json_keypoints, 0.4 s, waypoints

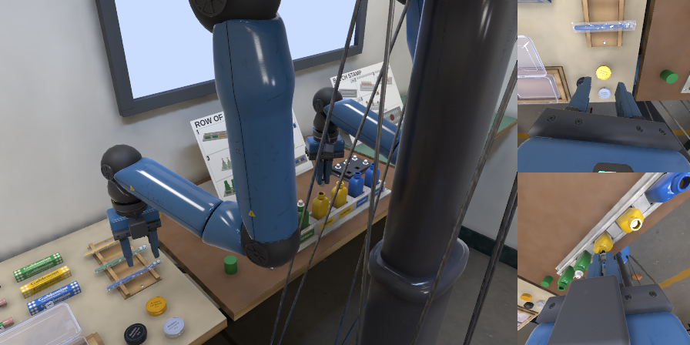R 265 -208 161, 0 0 -100, -55 -83 0, 11. L 333 308 149, 0 0 -100, -22 -97 0, 45. Base. Camera -325 531 710, 66 -57 -49, -66 -75 -2
{"right": {"points": [265.1, -207.3, 281.3, 274.0, -195.0, 161.3, 257.0, -220.8, 161.3]}, "left": {"points": [332.8, 308.2, 268.8, 326.1, 276.7, 148.7, 340.6, 339.9, 148.9]}, "base": [0.0, 0.0, 0.000]}

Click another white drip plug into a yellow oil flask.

{"right": {"points": [262.9, -202.6, 279.6, 268.0, -193.8, 159.6, 256.9, -210.4, 159.6]}, "left": {"points": [333.3, 308.0, 268.4, 326.6, 276.5, 148.3, 341.1, 339.7, 148.4]}, "base": [-0.1, 0.0, 0.000]}
